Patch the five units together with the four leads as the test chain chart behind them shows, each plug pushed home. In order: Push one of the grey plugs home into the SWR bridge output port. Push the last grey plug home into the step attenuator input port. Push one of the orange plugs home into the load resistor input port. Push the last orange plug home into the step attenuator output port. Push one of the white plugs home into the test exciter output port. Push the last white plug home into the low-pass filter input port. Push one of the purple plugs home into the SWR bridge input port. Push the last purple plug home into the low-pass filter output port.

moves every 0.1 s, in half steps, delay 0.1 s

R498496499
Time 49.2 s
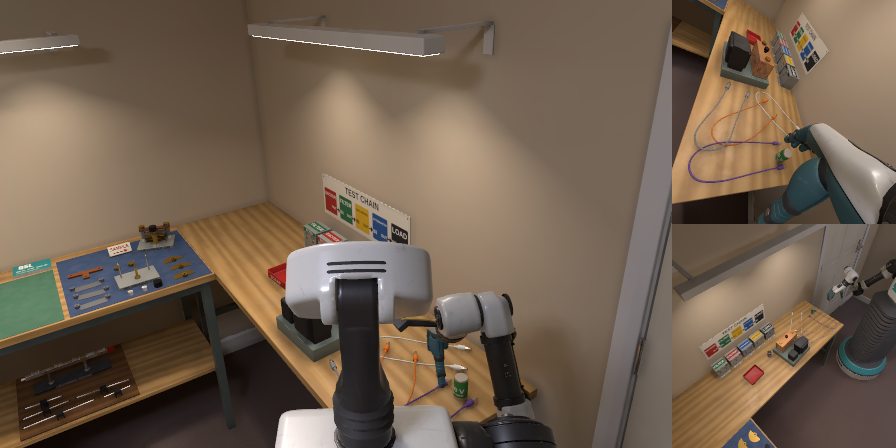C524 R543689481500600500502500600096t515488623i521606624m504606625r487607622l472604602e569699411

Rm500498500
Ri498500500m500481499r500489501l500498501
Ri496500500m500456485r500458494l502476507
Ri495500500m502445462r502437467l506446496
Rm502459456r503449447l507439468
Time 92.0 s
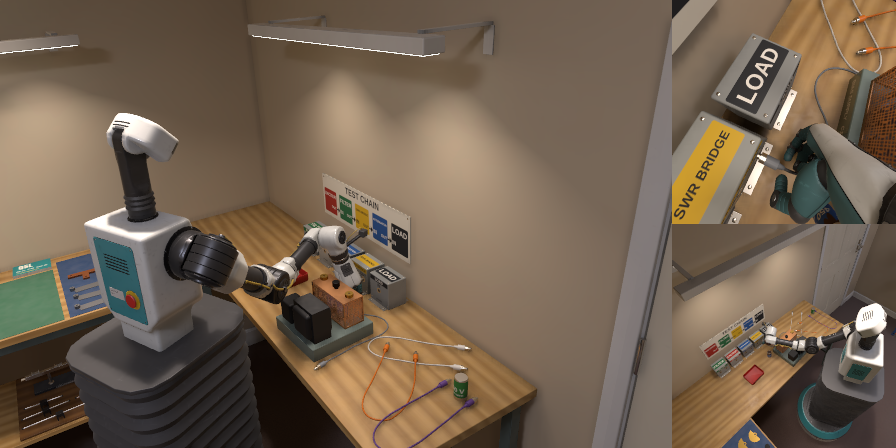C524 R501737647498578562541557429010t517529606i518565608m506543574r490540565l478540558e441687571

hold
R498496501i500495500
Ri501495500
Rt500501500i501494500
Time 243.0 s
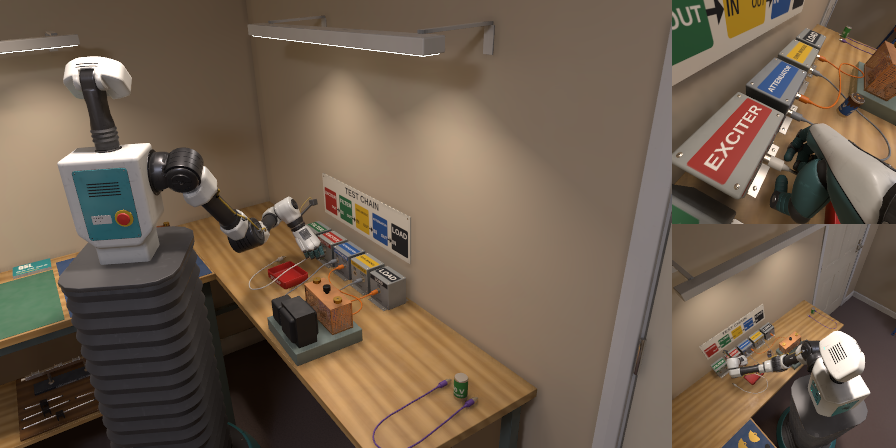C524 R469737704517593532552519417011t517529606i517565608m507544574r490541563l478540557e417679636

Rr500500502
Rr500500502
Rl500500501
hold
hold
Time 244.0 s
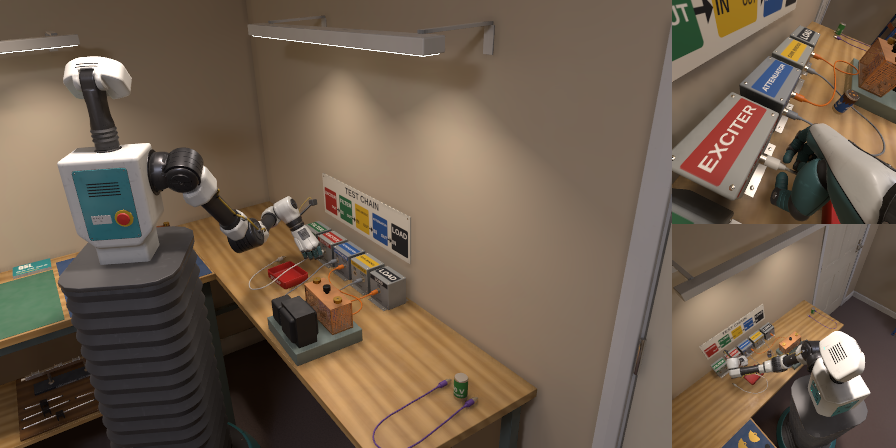C524 R469737704517593532550519416004t518533606i518561608m507544574r490541566l478539560e417679636

Ri501495500
Rt499501500i500494500
Rt500503500i500499500
Rt500503500i500500499
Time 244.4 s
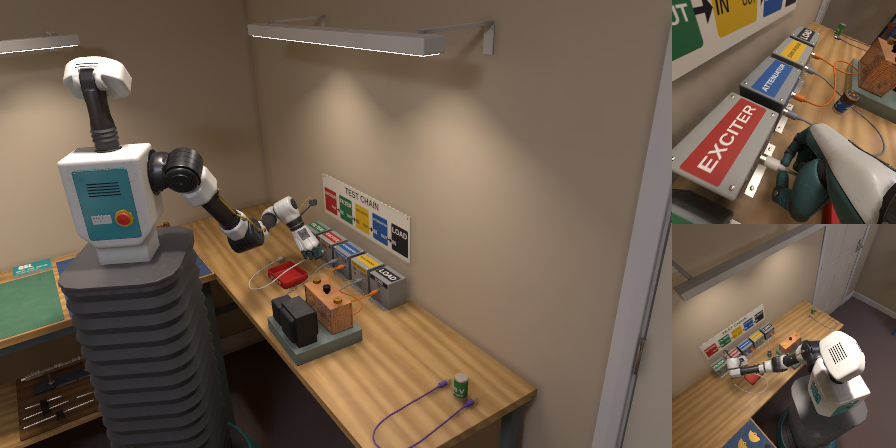C524 R469737704517593532550519416000t518534607i519556609m507544574r490541566l478539560e417679636

R498496499t500504500i500501499
Rt500501498i500496498
Rt501506496i502491496m500500498r500500498l500500498
Rt502511493i503486493m500500497r500500497
Rt502513493i503486492m500500497l501500497
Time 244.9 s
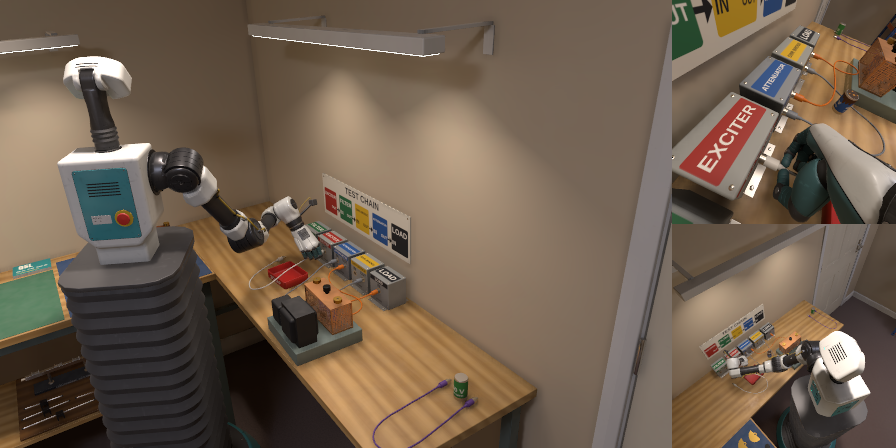C524 R468737704517593531550519416000t518537606i519554608m507544574r490541565l478539559e417679636

Rm500500497r500500497
Rt501510495i502490494m500500497r500500497l501501498
Rt500506497i501494496m500500497l501501498
Rm500500497r500500497l500500498
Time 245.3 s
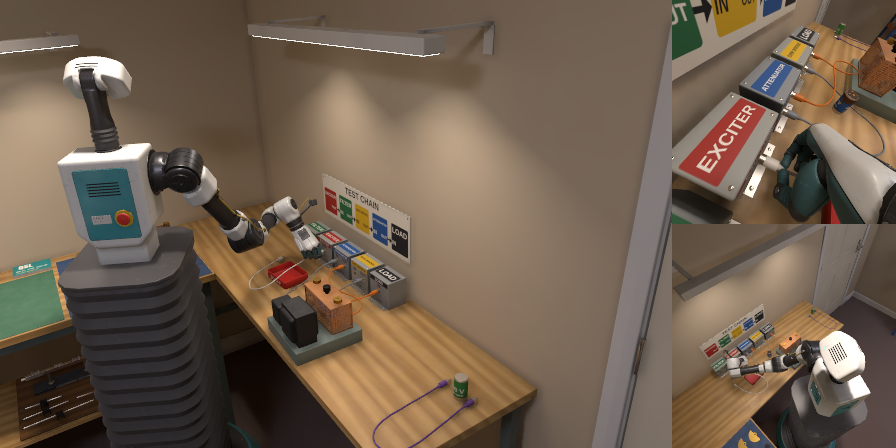C524 R468737703517593532550519416000t518537606i519552608m507544569r490541561l479540556e417679636

Rm500500497l500500498
R500496500500502500500m500500497r500501497l500500498
R502496501500504500500
R507494504500506500500m500500497r500501498l500501498
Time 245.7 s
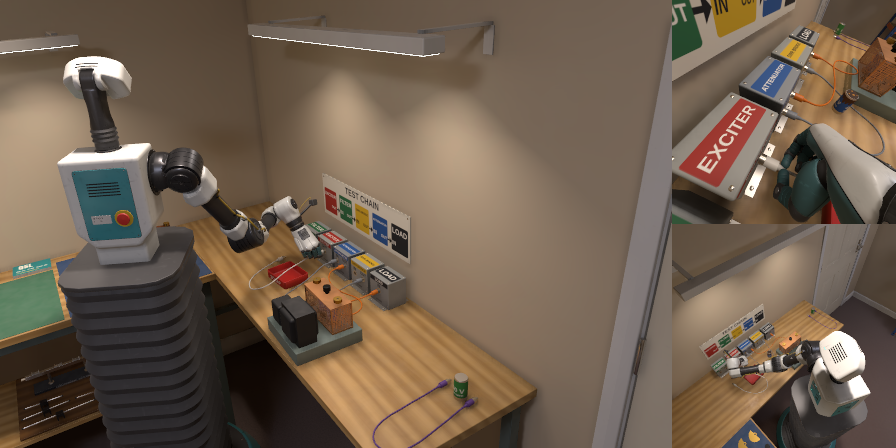C524 R469737704517593531549519415000t517537606i519553608m507544565r490541558l479540553e417679636

R510492508500506500500t501508496i502492495m500501498r500501498
R513490509500508500500t502509495i502490494
R516490512500510500500t503511494i502489493r500501499l500501499
R518488514500506500500t503512494i501487492
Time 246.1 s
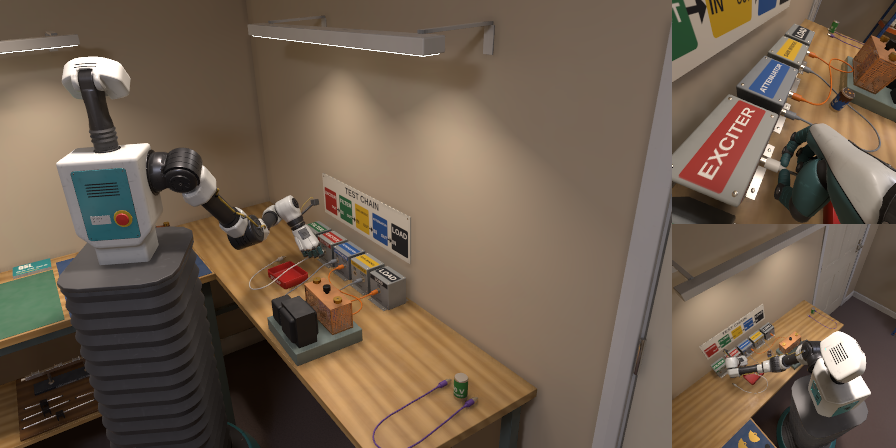C524 R469737704518594530545519413000t516537606i520553608m507545563r490542556l478541551e417677639

R519486516t504513493i502486491
R518488514r499501500
Rt505513492
hold
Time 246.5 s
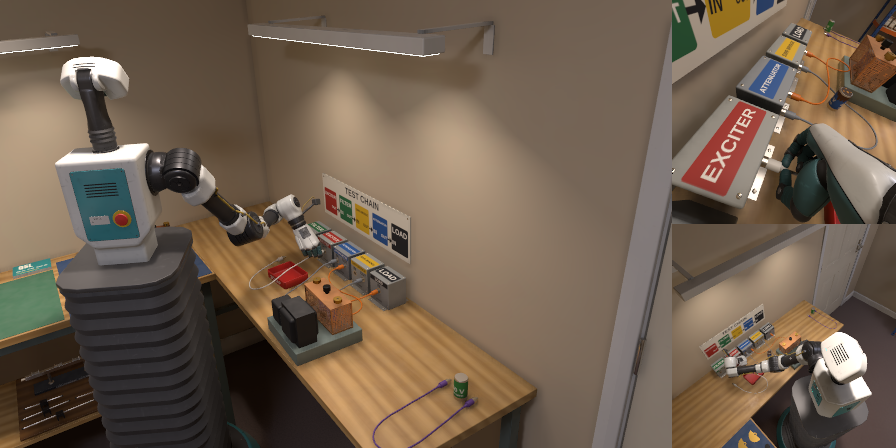C524 R469737704518594528543519412000t514538606i519554608m507545563r490543556l478542551e417676641

hold
R513490509503496497500
R507492504503492497500
R502496499503490497500
R496498495501488498500
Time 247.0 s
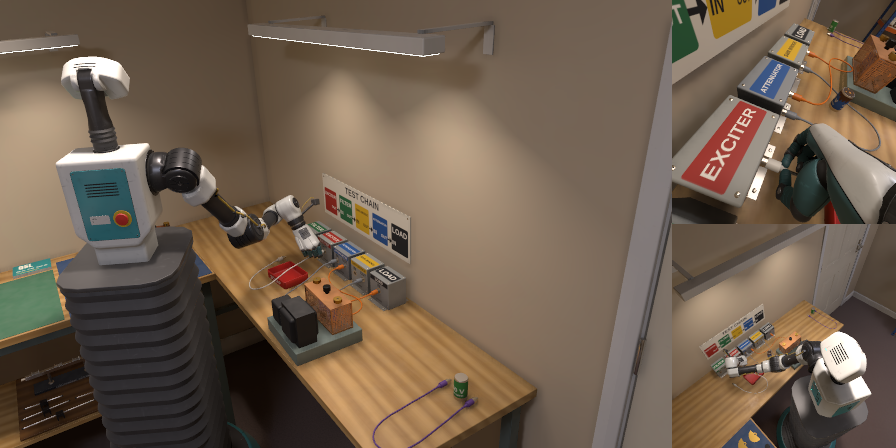C524 R469737704518594530546519413000t515538606i519553608m507545563r490543556l478542551e417677640

R495498495
R493496496
Rt503508495i502492494m500499502r500499502l500499501
Rt502498499i500504498m500499506r500498506l501498505
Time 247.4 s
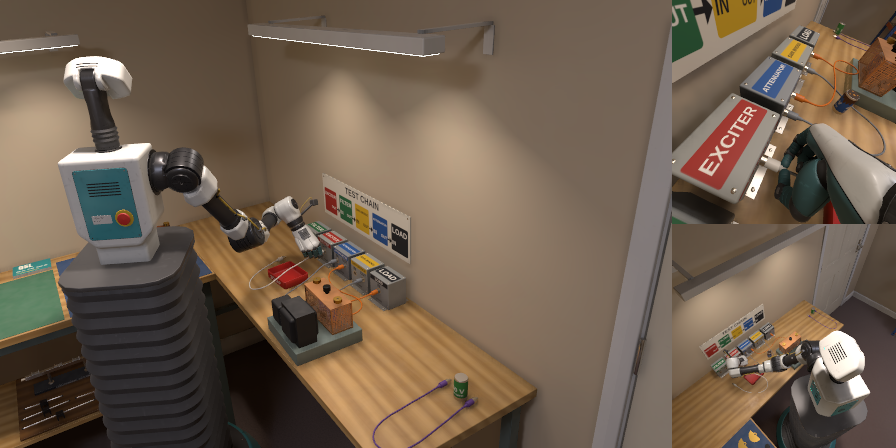C524 R469737704517593531550519415000t516537606i519553608m507545563r490543556l478542551e417679636

R495496497t501491500i498512499m500498508l501497506
Rt500490501i496513499m499499508r500498507l501498506
Ri497510501m499500506
Ri499503501
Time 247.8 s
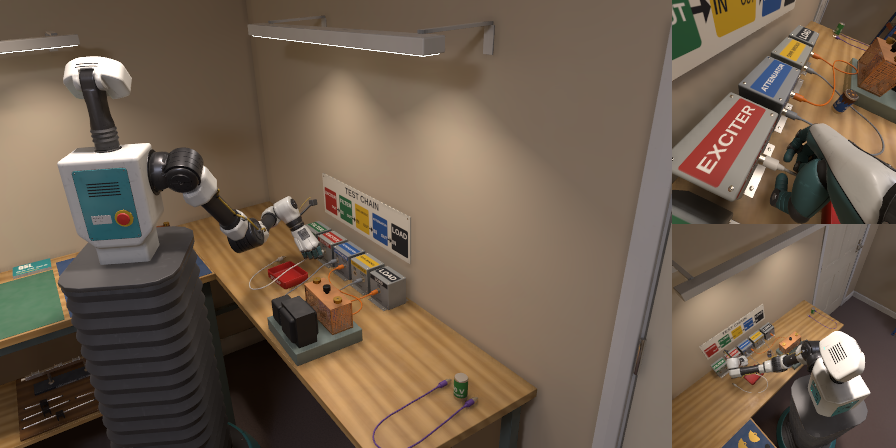C524 R468737703517593531550519415010t518529606i518565607m506543572r490540564l479539558e417679636

Rr500500502l500500502
hold
hold
R481468499498498494500i500501500
R461446502495496489500
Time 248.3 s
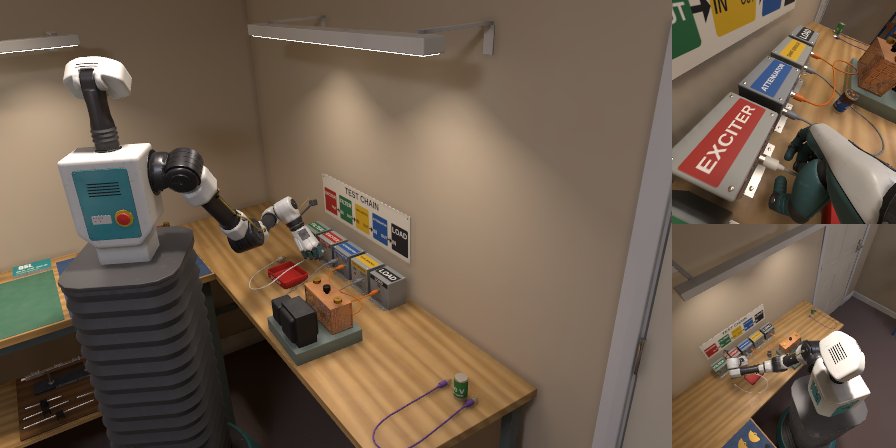C524 R468737703517593531550519415012t518527607i517566608m506543574r490540566l478539560e417679636

R432460516491494488500
R413494532487490489500
R399518542485484490500
R400526544485480490500
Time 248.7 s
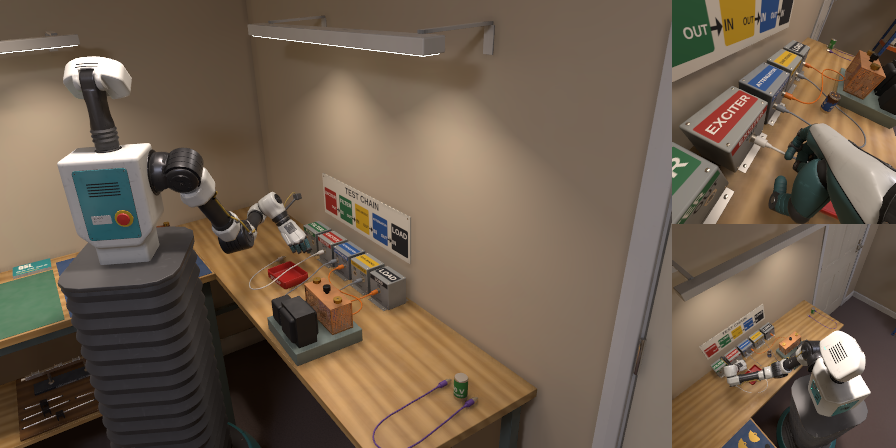C524 R458731706522594527554511417013t518527607i517567608m506543574r490540566l478539560e408681638

R406526542488478493500
R413524538491476496500
R423520531494480500500
R438516523498484501500
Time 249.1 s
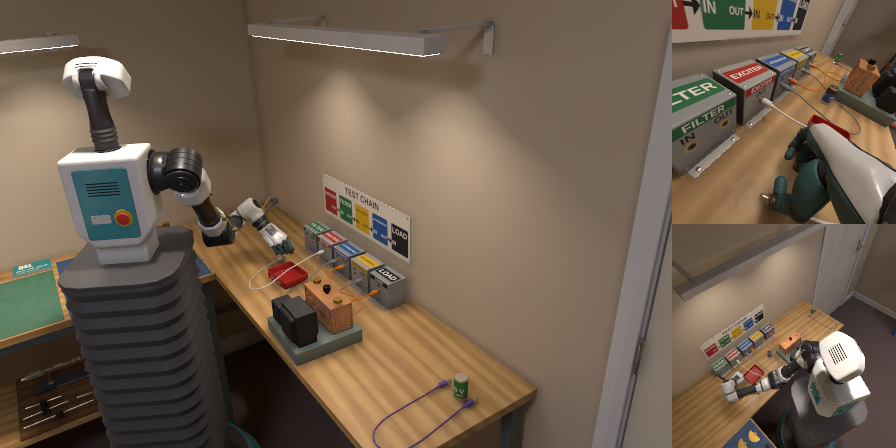C524 R437738715523595522568500427013t518527607i517567608m506543574r490540566l478539560e393679646

R462508514
hold
hold
hold
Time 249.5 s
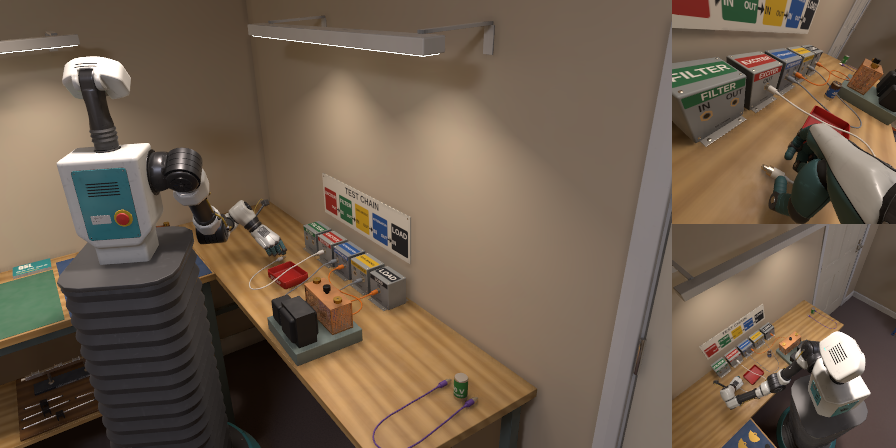C524 R431740718522595522571500430013t518527607i517567608m506543574r490540566l478539560e388677648

hold
hold
R496518495500504500500
R496538493500508500500
R496540495
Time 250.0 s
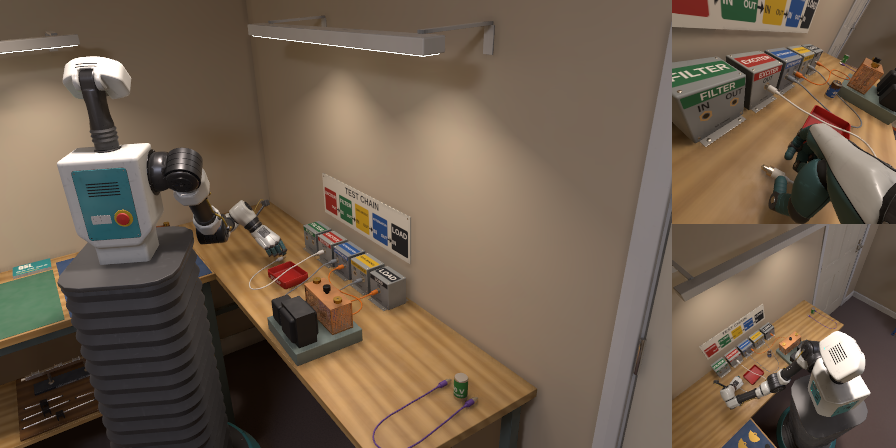C524 R431740718522595522571500430013t518527607i517567608m506543574r490540566l478539560e388677649

R499528498
R499518498
R499512498
hold
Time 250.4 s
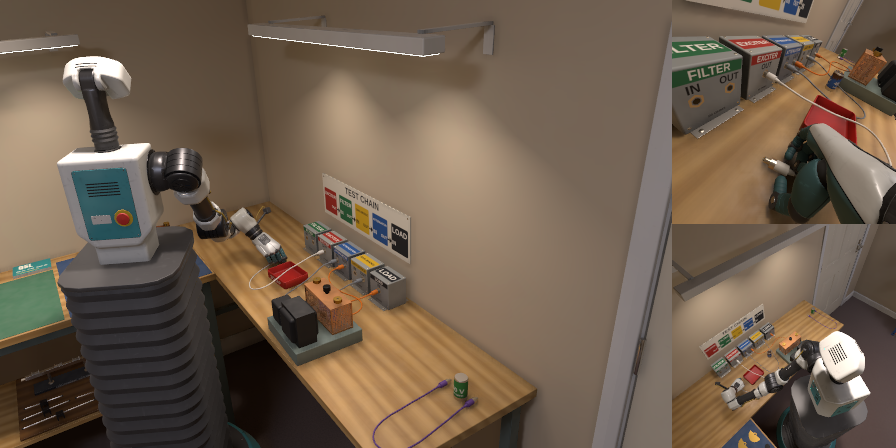C524 R431748717522595521569500428013t518527607i517567608m506543574r490540566l478539560e388674652

hold
hold
Rt500505500i501495500
hold
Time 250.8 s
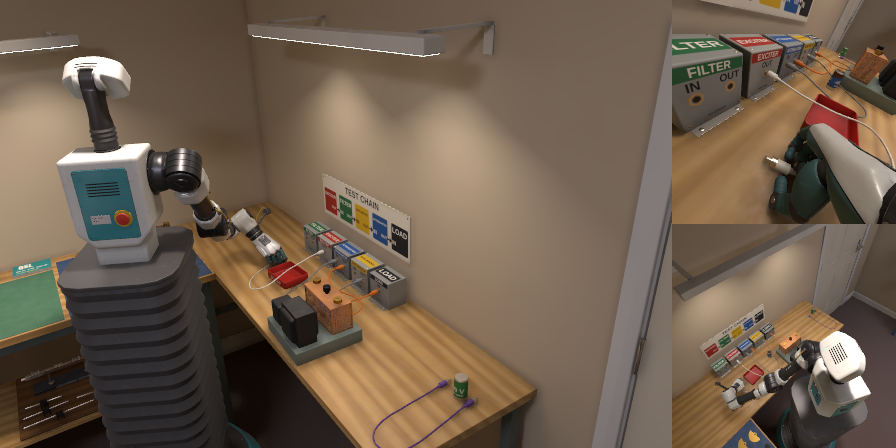C524 R431749717522595522569500427013t518527606i517567608m506543574r490540566l478539560e388674653

Ri500495500
Ri500495500
Ri500495500
Rt499501500i500495500
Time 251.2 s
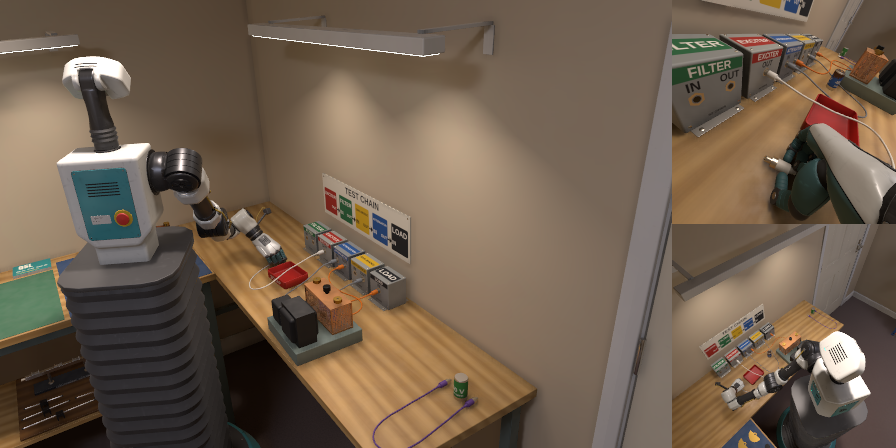C524 R431749717522595522569500427006t518532606i518562608m506543574r490540566l478539560e388674653

Ri500497500
R497500497t500504498i501495498m500500499r500500499l501500499
Rt501510495i502491494m500500497r500500497l501500497
Rt502514492i503487491
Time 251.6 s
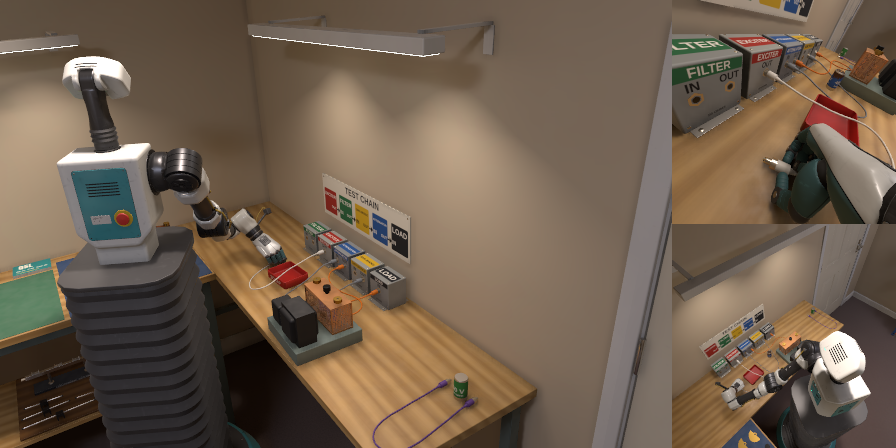C524 R431749717523595522569500427003t518532606i518559608m506543574r490540566l478539560e388674653

Rt502513493i503488492m500500497r500500497l501500497
Rt501510496i502490496m500500497r500500497l501501497
Rt500505499i501494499m500500497
R497490497m500500497r500500497l500500498
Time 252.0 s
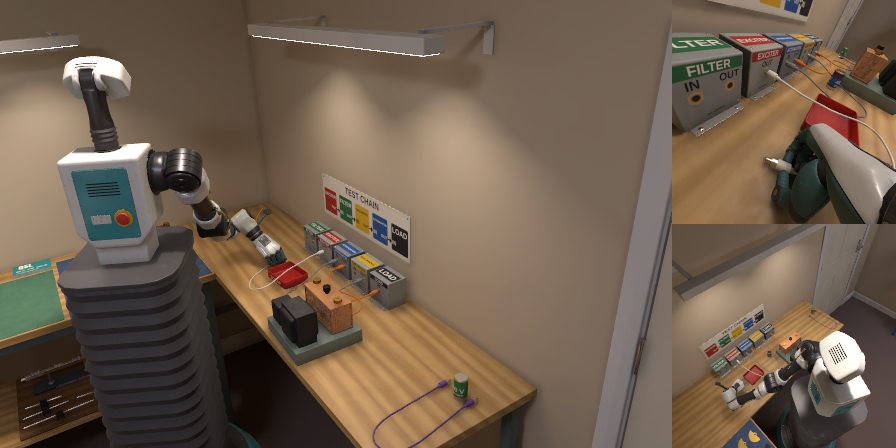C524 R431749717522595521569500427001t518534605i519558607m506543569r490540562l479539555e388674653

R499480496t501507497i501492496m500500497r500501497l500500498
R499468498t501506497i501492496m500500497l500500498
R499458498i501493496m500500497r500501497l500501498
R499468498
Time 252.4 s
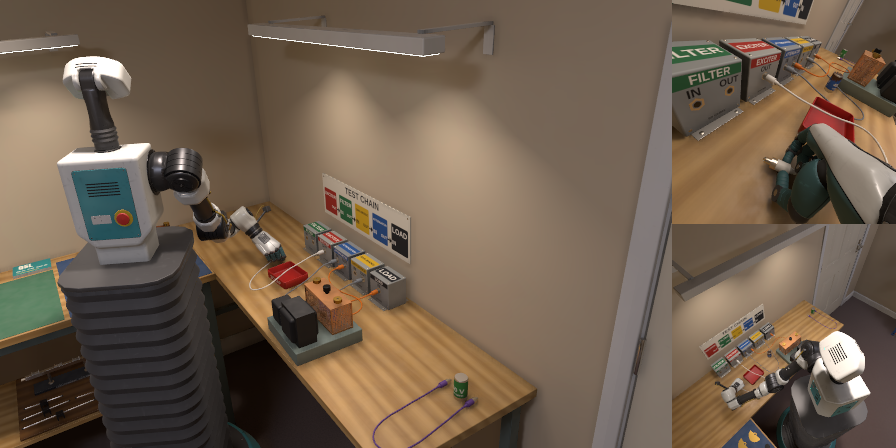C524 R431745717522595522569500428002t518534606i518558608m506543566r490541559l479540553e388675651

Rt500505498m500501498r500501498l500501499
hold
hold
R512488515507504504500m500501499r500501499l500501499
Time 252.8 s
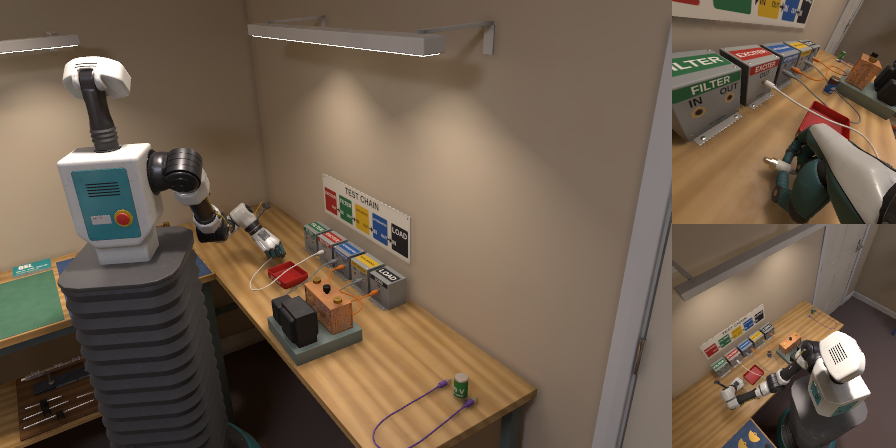C524 R431743717522595521569500428002t518534606i518558608m506544563r490541557l478541552e388676650

R527480530515508510500
R532476535523510515500t501506497i502492496r500501499
R526482528526512518500i501493496
R521484525526514520500
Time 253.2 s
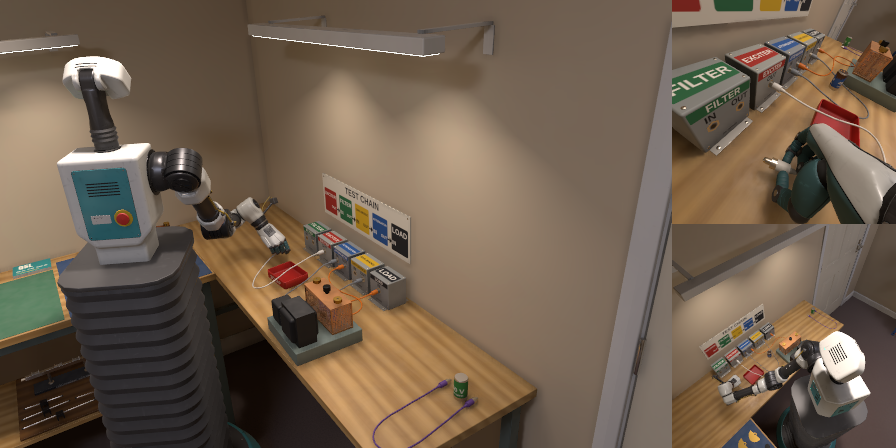C524 R435740723517594531565513425003t518534606i519558608m506545563r490542556l478542551e392675652

R521484523527514522500t501505498
R522486521529512521500
R524488520528510519500
R526492520528510519500
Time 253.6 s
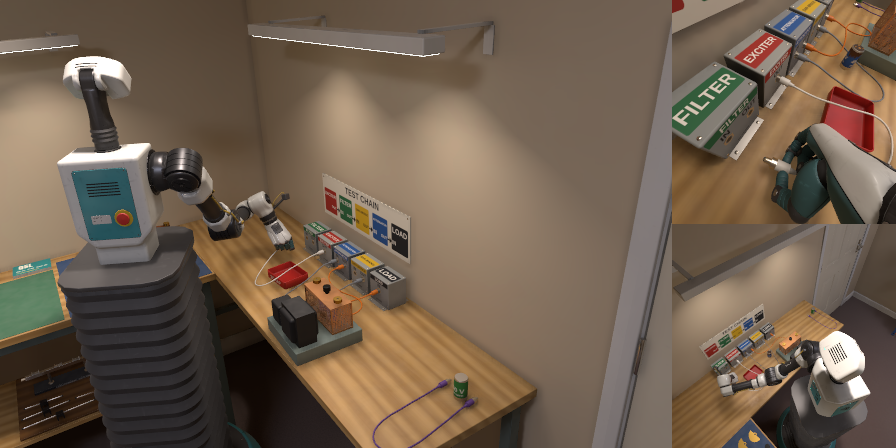C524 R439738728508589544555533424003t518534606i518558608m506545563r490543556l478542551e398675650

R529492523526508520500
R532496520524508518500
R532496520518508514500
R520496511510504508500
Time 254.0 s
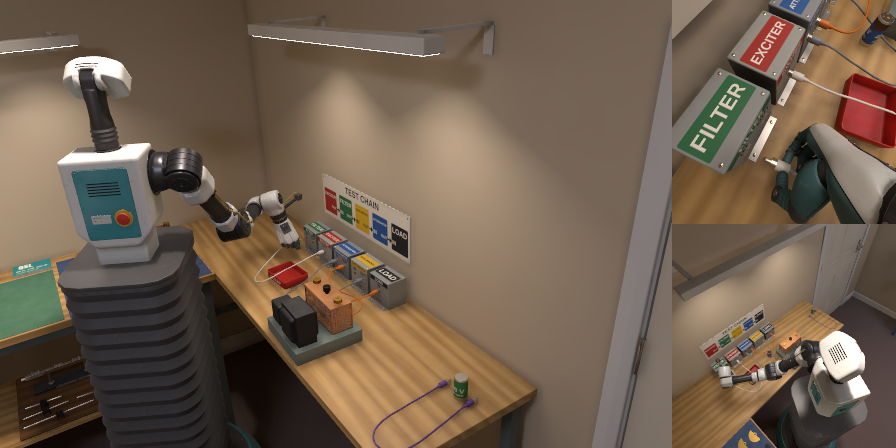C524 R445737733500581559545553428003t518534606i518558608m506545563r490543556l478542551e405675648

R507496504
hold
hold
hold
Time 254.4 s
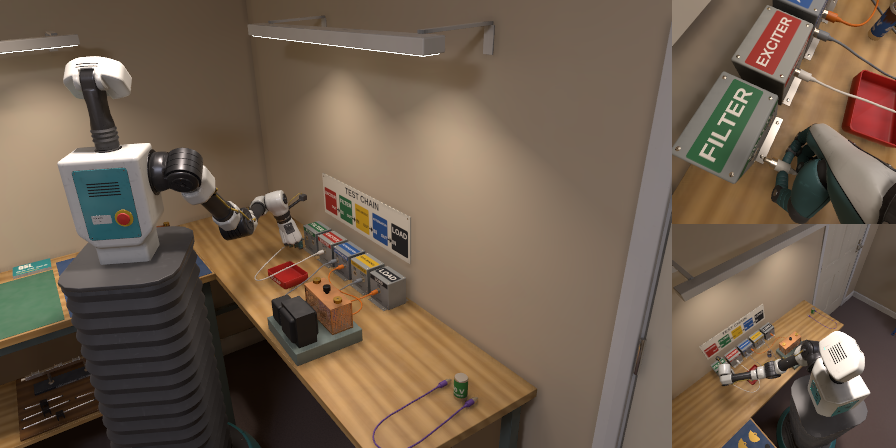C524 R447737735498578563542558430003t518534606i518558608m506545563r490543556l478542551e408674649

R504494501
R511494503
R512494505
R509496502
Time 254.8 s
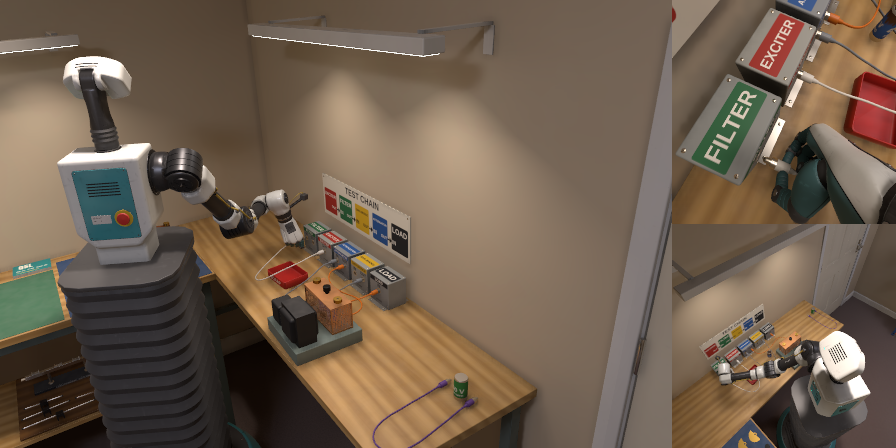C524 R449737736498578563542558430003t518534606i518558608m506545563r490543556l478542551e408673650

R505496503
R504496501
R502494501
R504496501
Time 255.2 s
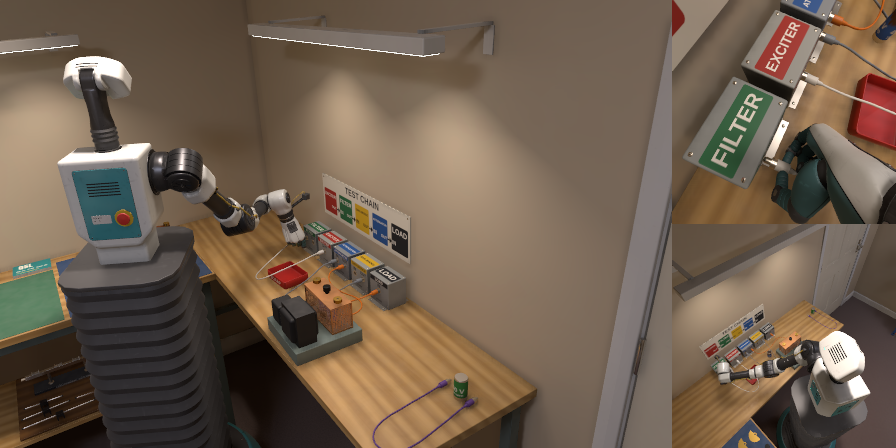C524 R450737737499578563542558430003t518534606i518558608m506545563r490543556l478542551e409672651

R502496501
R502496501
Rt501506497i502492496
Rt501508497i502491495
